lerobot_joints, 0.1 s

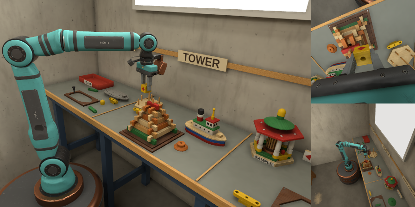R joints 12 -11 101 0 90 -30, 536 -98 251, 0 0 -100, -31 95 0, 37. Base. Camera 155 -1129 636, 36 85 -40, 93 -38 4
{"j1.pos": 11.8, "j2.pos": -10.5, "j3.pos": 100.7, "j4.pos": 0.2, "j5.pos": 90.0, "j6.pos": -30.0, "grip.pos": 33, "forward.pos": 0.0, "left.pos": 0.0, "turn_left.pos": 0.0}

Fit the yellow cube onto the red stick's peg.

{"j1.pos": 15.5, "j2.pos": -8.0, "j3.pos": 98.6, "j4.pos": -0.3, "j5.pos": 89.4, "j6.pos": -38.5, "grip.pos": 0, "forward.pos": 0.0, "left.pos": 0.0, "turn_left.pos": 0.0}
